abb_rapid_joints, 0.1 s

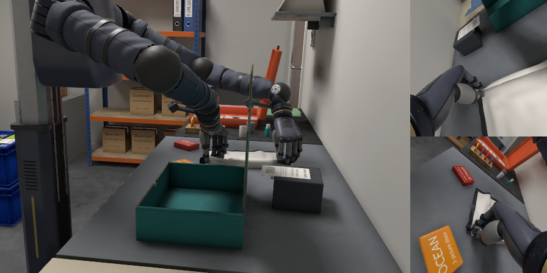R joints 71 31 -105 105 67 -35 0, 415 15 22, 0 0 -100, 16 99 0, 0, tips 16 35 123, 21 48 125, 4 43 124, -12 48 122, -28 49 109. L joints 61 12 -67 48 88 -58 -54, 636 16 22, 0 0 -100, -23 97 0, 0, tips 15 -40 125, 22 -53 126, 3 -50 125, -12 -48 121, -27 -49 109. Torso joints 719. Base. Camera 522 -1161 386, -10 97 -24, 99 11 3
T_ROB_R: MoveAbsJ [71.3,30.6,-104.7,105.4,67.1,-34.8,-0.1], vmax, fine, tool0;
T_ROB_R: g_MoveTo 0.0;
T_ROB_R: Set_thumb [16.1,35.0,122.7];
T_ROB_R: Set_index [21.4,47.6,124.8];
T_ROB_R: Set_middle [3.6,43.3,123.6];
T_ROB_R: Set_ring [-12.3,47.6,121.7];
T_ROB_R: Set_little [-27.9,49.5,109.5];
T_ROB_L: MoveAbsJ [60.9,11.6,-66.9,48.3,87.7,-57.5,-54.2], vmax, fine, tool0;
T_ROB_L: g_MoveTo 0.0;
T_ROB_L: Set_thumb [15.3,-40.1,124.7];
T_ROB_L: Set_index [21.7,-52.8,126.4];
T_ROB_L: Set_middle [3.4,-50.0,125.2];
T_ROB_L: Set_ring [-12.3,-47.6,121.4];
T_ROB_L: Set_little [-27.4,-49.2,109.0];
Set_torso [719.0];
Set_base [0.0,0.0,0.0];

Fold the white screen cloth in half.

T_ROB_R: MoveAbsJ [71.4,30.7,-104.7,105.5,67.2,-34.8,-0.1], vmax, fine, tool0;
T_ROB_R: g_MoveTo 15.1;
T_ROB_R: Set_thumb [15.2,25.0,123.7];
T_ROB_R: Set_index [21.4,69.6,125.8];
T_ROB_R: Set_middle [2.6,72.3,126.6];
T_ROB_R: Set_ring [-13.3,71.6,122.7];
T_ROB_R: Set_little [-29.9,72.5,110.5];
T_ROB_L: MoveAbsJ [61.0,11.6,-66.9,48.4,87.7,-57.6,-54.1], vmax, fine, tool0;
T_ROB_L: g_MoveTo 11.8;
T_ROB_L: Set_thumb [15.3,-25.1,124.7];
T_ROB_L: Set_index [20.7,-69.8,126.4];
T_ROB_L: Set_middle [4.4,-68.0,125.2];
T_ROB_L: Set_ring [-13.3,-73.6,122.4];
T_ROB_L: Set_little [-29.4,-73.2,111.0];
